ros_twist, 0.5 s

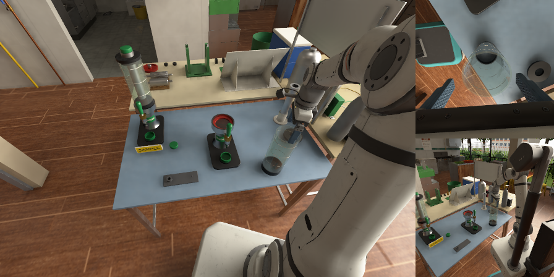R 535 -22 1050, -1 0 -100, 100 -1 -1, 110. Base. Camera 0 170 1544, 62 17 -76, 26 -96 0

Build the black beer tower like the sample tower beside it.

twist: {linear: {x: 0.004, y: 0.000, z: -0.011}, angular: {x: 0.00, y: -0.01, z: 0.01}}
gripper: {position: 0.110}
cmd_vel: {linear: {x: 0.000, y: 0.000}, angular: {z: 0.000}}
